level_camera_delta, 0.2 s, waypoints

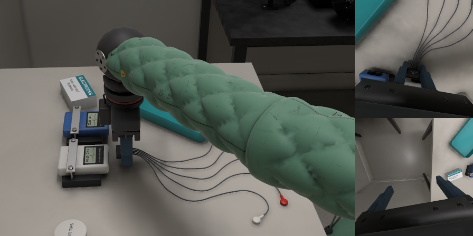R -144 364 1137, 0 100 0, 25 0 -97, 110. L -74 600 674, -1 100 0, 10 0 -100, 31. Camera 626, 2 61 79, 100 -3 0

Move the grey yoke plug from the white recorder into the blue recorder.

R498502500 L494501538500500500490
